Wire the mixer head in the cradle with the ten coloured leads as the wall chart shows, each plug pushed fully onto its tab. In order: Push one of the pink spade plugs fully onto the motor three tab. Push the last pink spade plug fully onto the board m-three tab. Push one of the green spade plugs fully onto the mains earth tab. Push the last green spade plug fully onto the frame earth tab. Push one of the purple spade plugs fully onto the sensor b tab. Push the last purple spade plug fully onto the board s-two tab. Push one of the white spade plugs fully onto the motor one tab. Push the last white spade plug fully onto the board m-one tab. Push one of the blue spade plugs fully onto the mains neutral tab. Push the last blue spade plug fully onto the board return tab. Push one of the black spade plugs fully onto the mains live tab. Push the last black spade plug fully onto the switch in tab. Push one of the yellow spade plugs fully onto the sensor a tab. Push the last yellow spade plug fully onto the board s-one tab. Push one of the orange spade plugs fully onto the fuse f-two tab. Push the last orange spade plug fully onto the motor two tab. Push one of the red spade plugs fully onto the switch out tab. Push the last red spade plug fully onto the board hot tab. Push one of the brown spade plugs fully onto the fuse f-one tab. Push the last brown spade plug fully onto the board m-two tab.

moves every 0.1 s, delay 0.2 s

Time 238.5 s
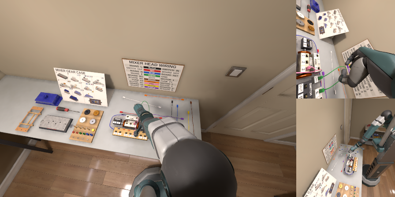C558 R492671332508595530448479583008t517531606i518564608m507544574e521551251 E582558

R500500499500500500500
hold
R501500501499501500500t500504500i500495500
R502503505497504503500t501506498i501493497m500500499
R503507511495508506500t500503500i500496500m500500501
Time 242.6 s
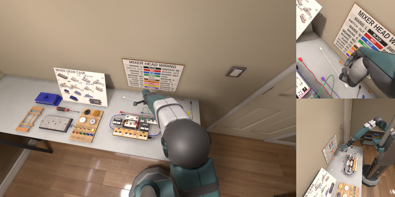C558 R496676358488599502493497600002t518535606i518559608m506543574e523567265 E582558

R499492500501497498500
R499495500
hold
hold
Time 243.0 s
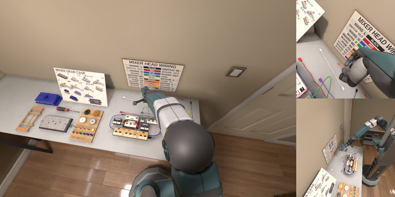C558 R496672359491600503488496599002t518535606i518559608m506543574e523564263 E582558

hold
R509501498500501500500
R519503497500502499500
R531505495500503498500
R540507494500504498500
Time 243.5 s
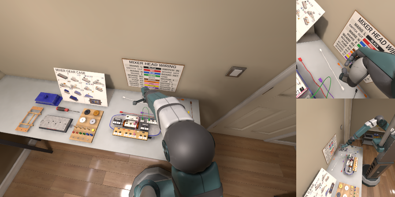C558 R497672358491600503489496599002t518535606i518559608m506543574e524564263 E582558

R547508493500504497500
R550509492500504497500
R553509492499505497500
R554509492499505497500
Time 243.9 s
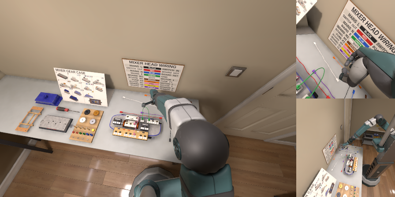C558 R513675356494600504493496600002t518535606i518559608m506543574e530562263 E582558

R554509492499505497500
R555509492499506497500
R554509492499506497500
R554509492499505497500
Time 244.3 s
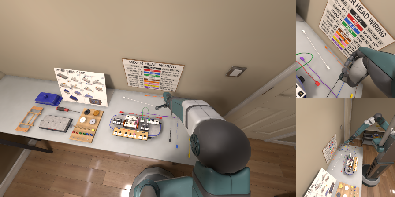C558 R535679353499600503501497600002t518535606i518559608m506543574e539561263 E582558

R553511491498505497500
R553514492498506497500
R549522493499505497500
R543531493499505498500
